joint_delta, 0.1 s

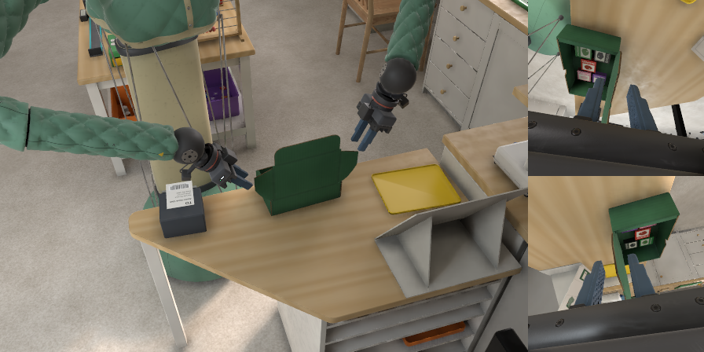R joints 79 39 -116 115 67 -25 1, 606 18 170, 6 64 -77, -99 12 2, 32. L joints 84 66 -112 109 101 -52 -63, 648 342 202, -7 -40 -91, 99 -13 -2, 32. Torso joints 818. Camera 1492 -291 1068, -67 28 -69, 42 91 -5

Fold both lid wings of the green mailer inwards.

R487488505488488499508500 L489492499495493511504500
